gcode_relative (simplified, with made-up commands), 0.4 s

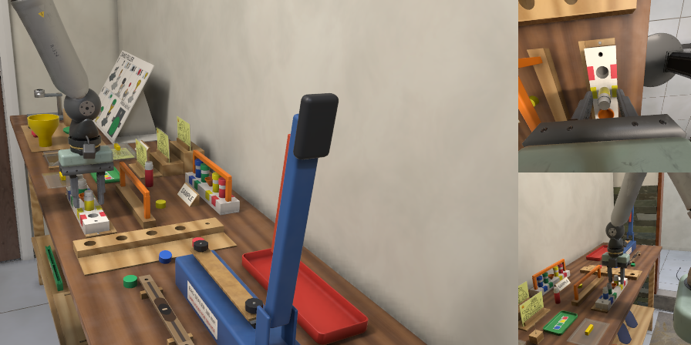R 399 -56 52, 0 0 -100, -100 0 0, 44. Base. Camera 191 -1245 537, 45 83 -33, 88 -47 5

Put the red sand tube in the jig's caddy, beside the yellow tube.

G91 G1 X3.9 Y3.7 Z37.9
